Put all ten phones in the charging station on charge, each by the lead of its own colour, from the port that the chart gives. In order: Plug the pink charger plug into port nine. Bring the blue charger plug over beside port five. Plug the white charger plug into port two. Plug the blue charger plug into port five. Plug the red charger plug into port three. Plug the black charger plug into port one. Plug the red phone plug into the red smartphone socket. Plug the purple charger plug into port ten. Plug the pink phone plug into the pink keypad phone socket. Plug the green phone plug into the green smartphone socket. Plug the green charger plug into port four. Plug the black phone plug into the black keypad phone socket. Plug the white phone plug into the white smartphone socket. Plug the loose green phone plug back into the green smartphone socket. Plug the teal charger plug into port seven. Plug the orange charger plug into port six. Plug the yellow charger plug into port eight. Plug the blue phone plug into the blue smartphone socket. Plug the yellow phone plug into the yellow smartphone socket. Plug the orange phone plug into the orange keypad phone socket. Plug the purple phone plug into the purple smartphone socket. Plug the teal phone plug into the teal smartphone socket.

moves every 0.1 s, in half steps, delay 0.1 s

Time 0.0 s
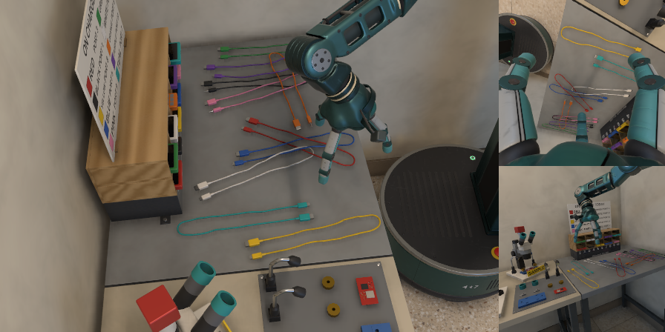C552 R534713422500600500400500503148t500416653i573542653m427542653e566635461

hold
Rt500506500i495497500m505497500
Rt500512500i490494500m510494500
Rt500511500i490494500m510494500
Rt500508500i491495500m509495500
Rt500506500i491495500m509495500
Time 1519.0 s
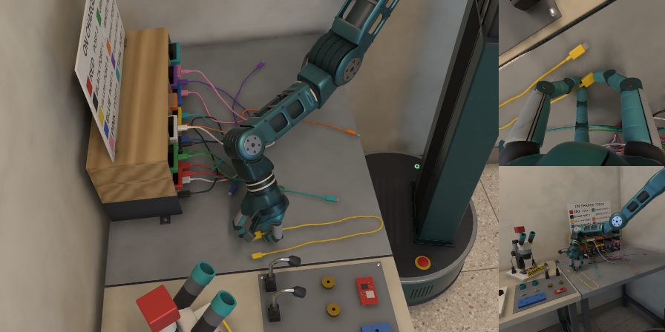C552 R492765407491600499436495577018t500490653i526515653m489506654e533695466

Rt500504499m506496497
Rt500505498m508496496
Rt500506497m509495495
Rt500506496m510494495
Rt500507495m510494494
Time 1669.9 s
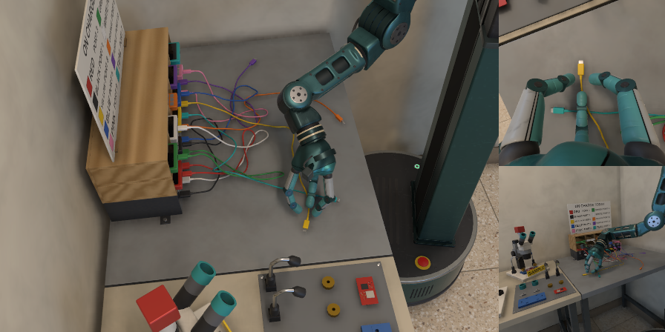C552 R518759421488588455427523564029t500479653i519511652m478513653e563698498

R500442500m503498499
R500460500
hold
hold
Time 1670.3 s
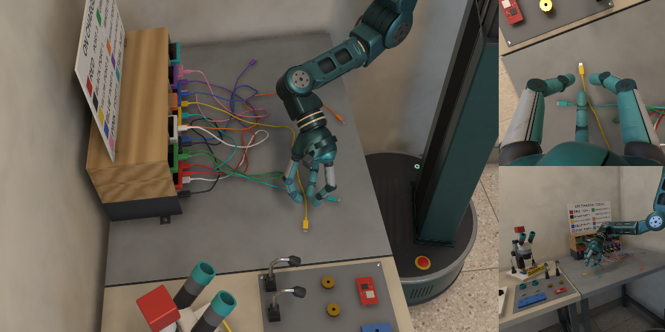C552 R518752421488588455427523564027t500479653i519511652m481511653e564699498

hold
R500498500
Re500508500
R500498500e502518501
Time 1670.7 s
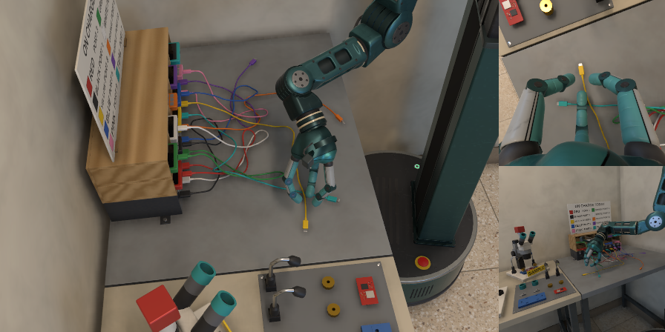C552 R518751421488588454427523564027t500479653i519511652m481511653e564699498

Re502528501
Re500534500
Re500536500
Re498538499
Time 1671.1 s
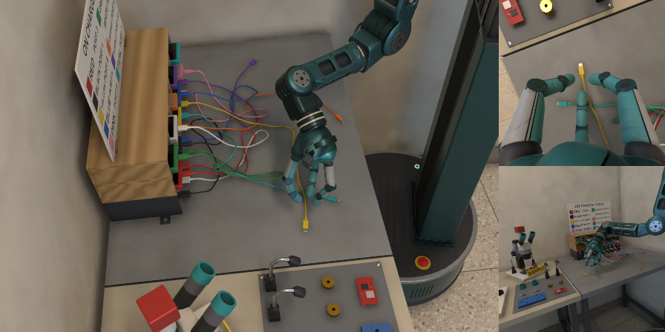C552 R518752421488588455427523564027t500479653i519511652m481511653e564706499

Re499536498
R500500500e499534498
Re497528497
R500502500
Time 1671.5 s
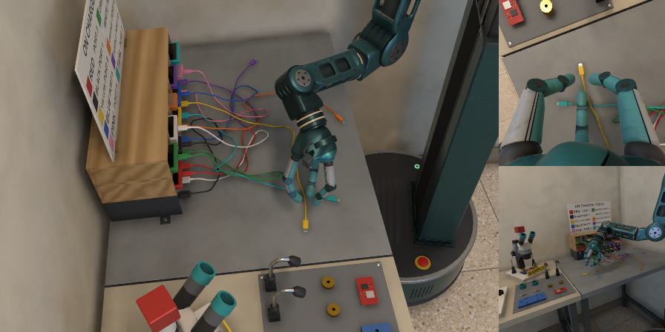C552 R518752421488588455427523564027t500479653i519511652m481511653e564713498

Re498512499
hold
hold
hold
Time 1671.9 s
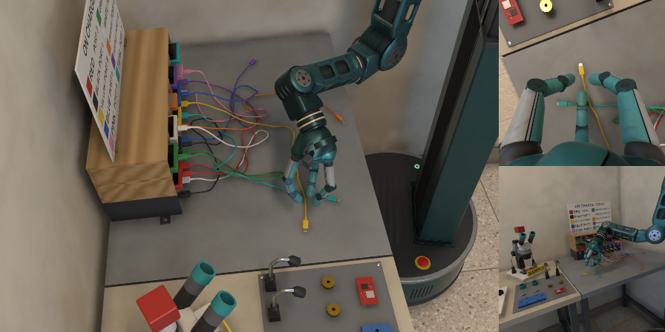C552 R518752421488588455427523564027t500479653i519511652m481511653e563715498

hold
R507504491508494500500
R514508481518486501500
R512508480531478500500
R508506486542472499500
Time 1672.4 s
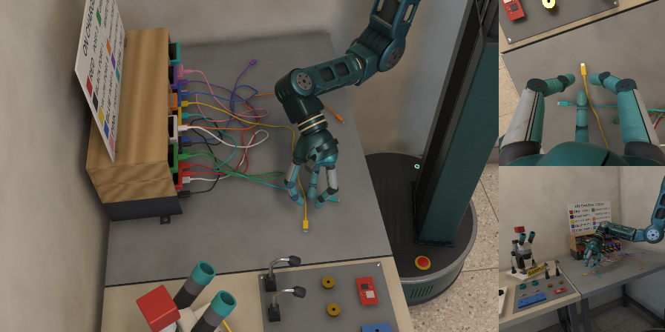C552 R520753418492593465421515560027t500479653i519511652m481511652e559713492

R503502488547470497500
R503502488546474492500
R508502486538482492500
R513506483527488493500
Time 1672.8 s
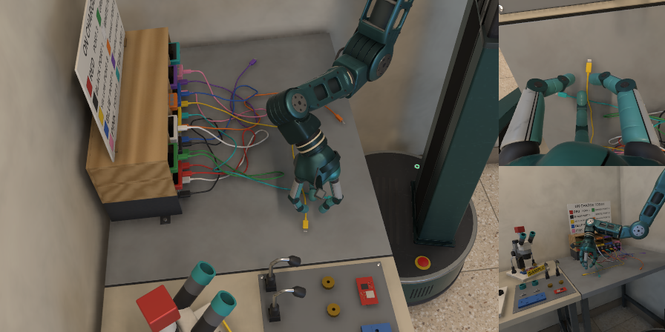C552 R521754417499600495412502547027t500479653i519511652m481511652e549705477

R512504489514494496500
hold
R500500500
hold
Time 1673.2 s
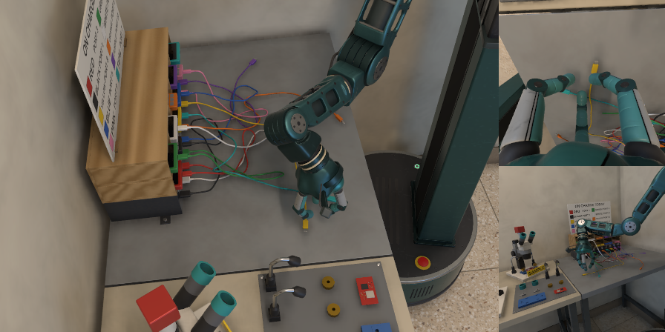C552 R523755415501600502410500544027t500479653i519511652m481511652e548702473

Rt500505499i505503500m495503499
Rt500505500m494503500
Rt500504500m493504500
Rm492505501
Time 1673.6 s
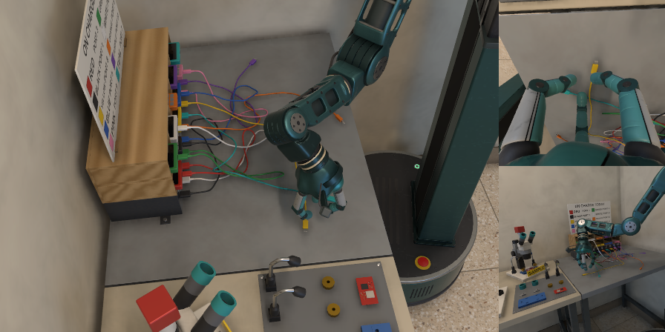C552 R522755415501600501410501544030t500483653i523513652m477513652e548702473

Rm492505501
Rm492505501
Rm492504500
Rm493504500
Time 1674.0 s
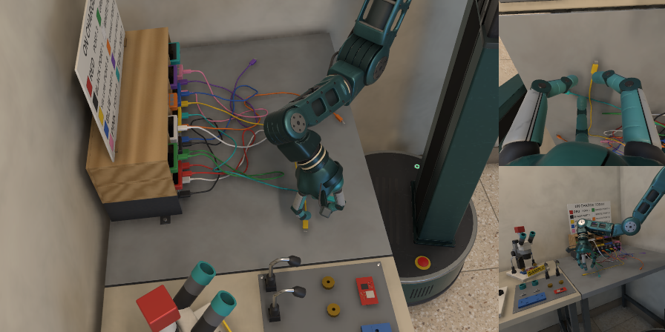C552 R522755415501600501410501544038t500484653i524514652m467519653e548702473

Rm493504499
Rm493504499
hold
hold
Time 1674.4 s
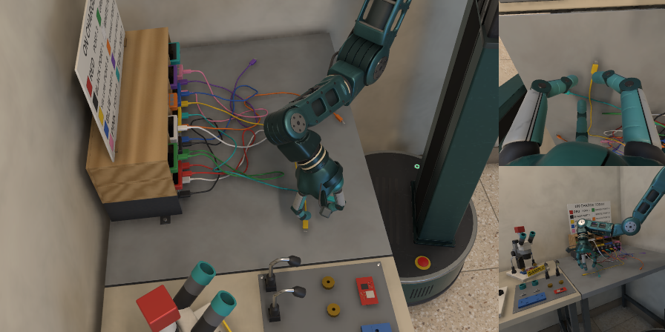C552 R523755415501600501410501544044t500484653i524514652m459524652e548702473

Rm498501500
Ri498499500
hold
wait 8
R496508501500486500500
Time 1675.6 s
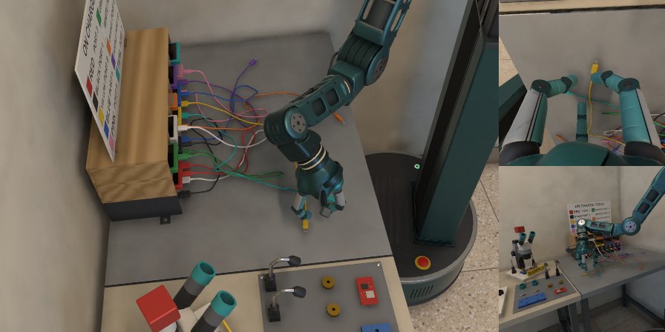C552 R522755415501600501410501544044t500484653i522513652m457525652e548702473

R492518500500472500500
R490524499500464500500
R489524501500464500500
R491522504498464499500
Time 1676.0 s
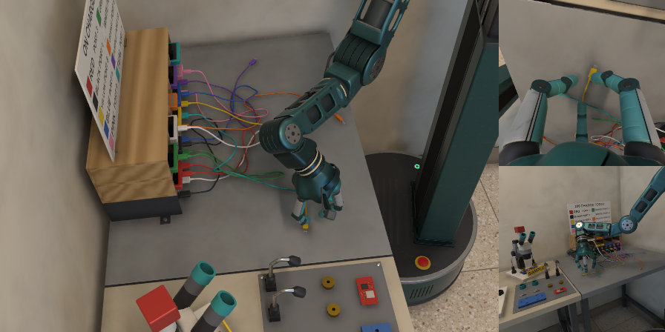C552 R521759415501600501403501522044t500484653i522513652m457525652e545699469

R490520506498466499500
R495518505500476500500
R498516501502484501500
R499516498507492498500
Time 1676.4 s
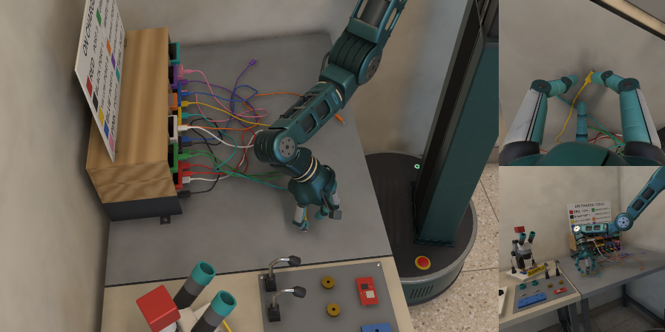C552 R519763416501600501400501504044t500484653i522513652m457525652e543696466

R499512496512498493500
R499510498
R501510502i501501501
hold
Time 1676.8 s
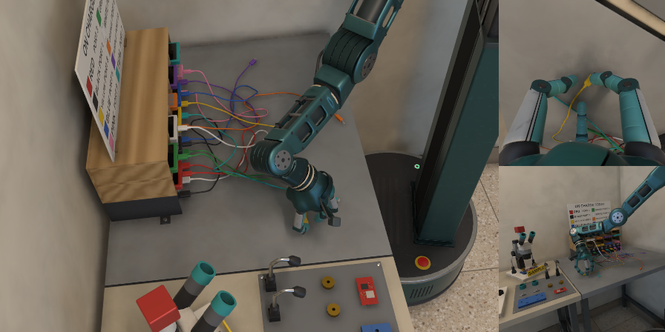C552 R519765415504600506400503503043t500484653i520511651m457525652e539690461

hold
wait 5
Ri503502502
hold
R503500505500500500500
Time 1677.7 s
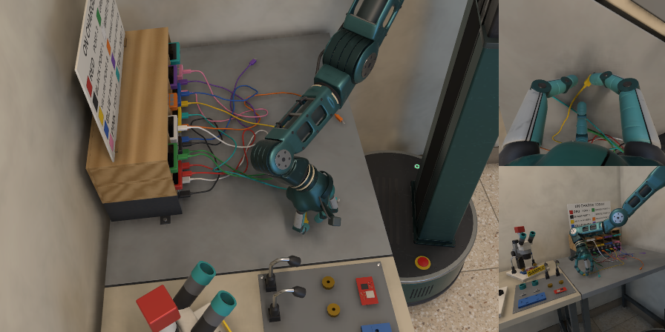C552 R519765415503600505400503503043t500484653i520512651m457525652e539690462

R503492505498500501500
R502490501i503502502
R501494498i501501501
R499502496i499500500
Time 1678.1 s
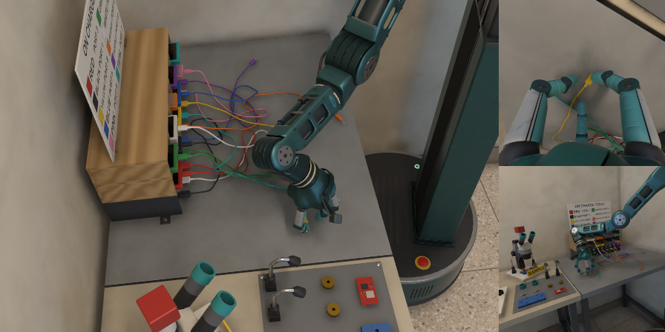C552 R519763416503600504400503502045t500484653i523513653m457525652e541692463

R499508498505500497500
R500508500
R500508500
hold
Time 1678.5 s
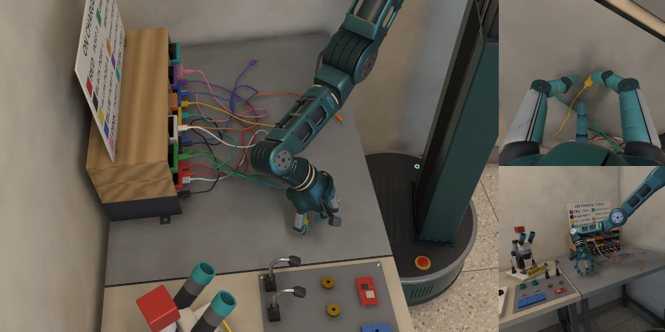C552 R519765415504600506400504502045t500484653i522513653m457525652e539689461

R501506502
hold
Ri502501501
hold
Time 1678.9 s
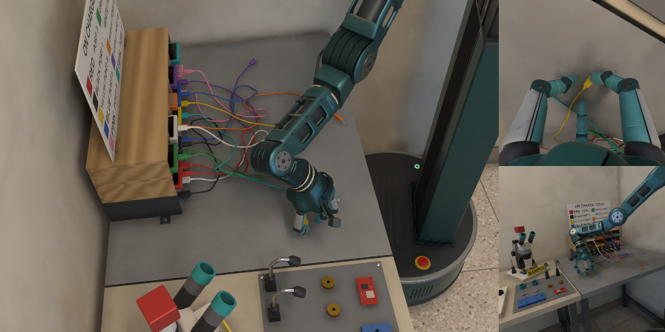C552 R519765415504600506400503502044t500484653i521512652m457525652e539689461

Ri504502502
hold
hold
hold
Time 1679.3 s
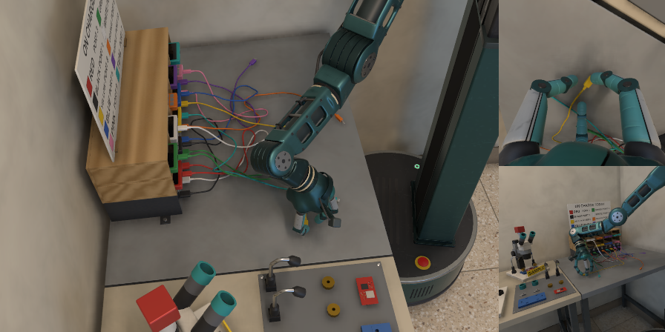C552 R519765415504600506400503502044t500484653i522512652m457525652e539689461

Ri504502502
hold
Ri505503502
hold
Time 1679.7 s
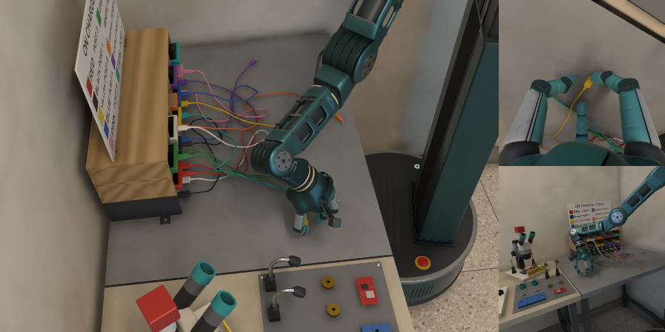C552 R519765415504600506400503502044t500484653i522512652m457525652e539689461

hold
Ri504502502
hold
Ri501501501
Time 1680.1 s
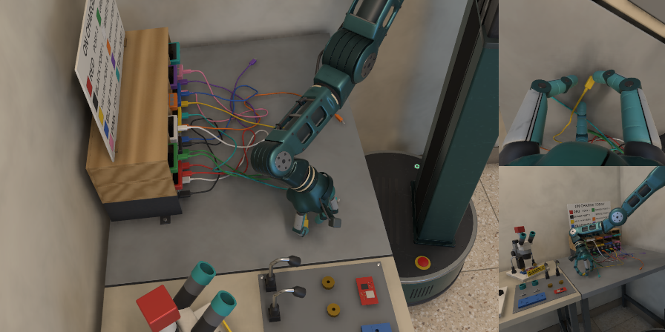C552 R519765415504600506400504502047t500484653i526515654m457525652e539689461

Ri502501501
Ri503502501m506496500
Rm503498502
Ri503502501m503498502
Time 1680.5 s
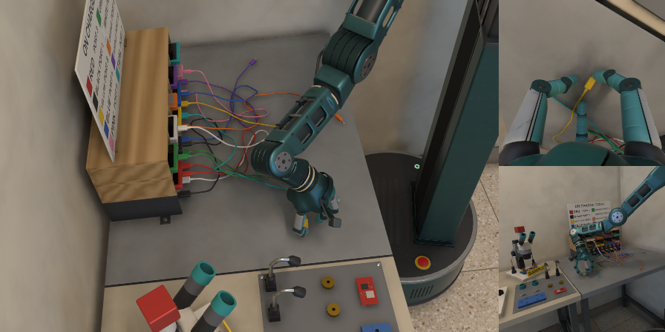C552 R519765415504600506400504502045t500484653i526515654m460523653e539689461

Rm503498502
Ri504502501
Rm504497501
Rm505497501
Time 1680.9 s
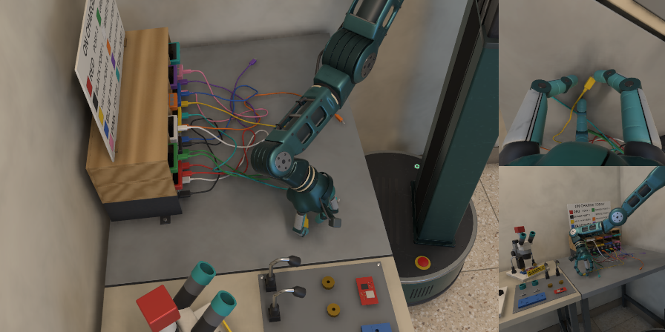C552 R519765415504600506400504502043t500484653i527515654m463521655e539689461

Ri504502502m505497501
Rm506497500
Ri504503502m507496500
Rm507496499
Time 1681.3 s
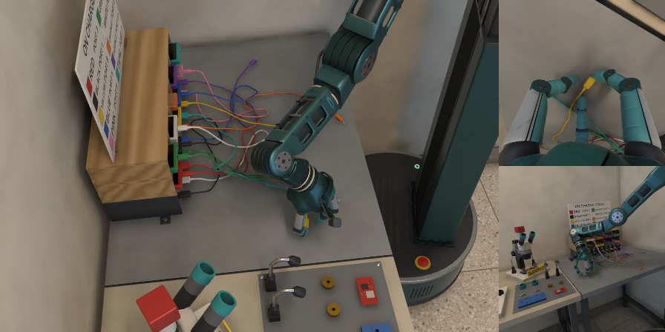C552 R519765415504600506400504502037t500484653i527515655m470517655e539689461

Rm507496499
Rm507496499
Rm506496499
Rm506496499
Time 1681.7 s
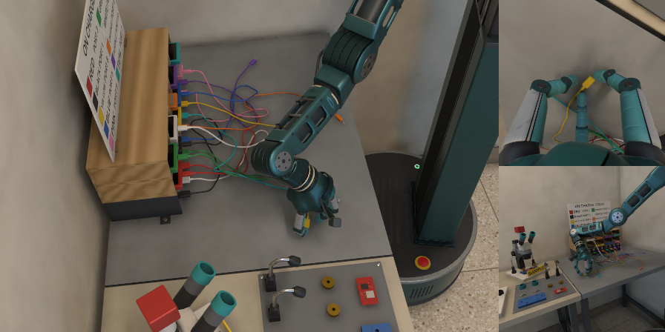C552 R519765415504600506400504502032t500484653i527515655m477513654e539689461

Rm506496499
Rm506496499
Rm505497499
hold
